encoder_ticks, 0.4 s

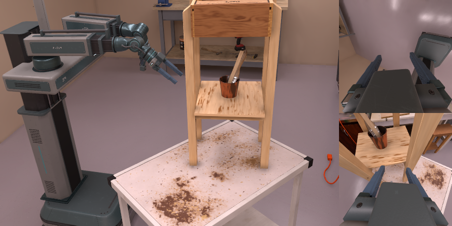R joints -6 31 31 -9 -40 21, 695 -129 426, 77 -2 -63, -13 -98 -13, 60. L joints -14 11 11 -26 -108 22, 415 181 372, -20 47 -86, 16 -85 -50, 80. Torso joints 833. Camera 1124 -1603 1096, -27 83 -49, 96 27 -7
1982,31,31,1946,1595,2287,60,1889,11,11,1756,823,2298,80,833

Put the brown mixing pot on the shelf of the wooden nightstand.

1982,31,31,1946,1595,2287,80,1889,11,11,1756,823,2298,80,833
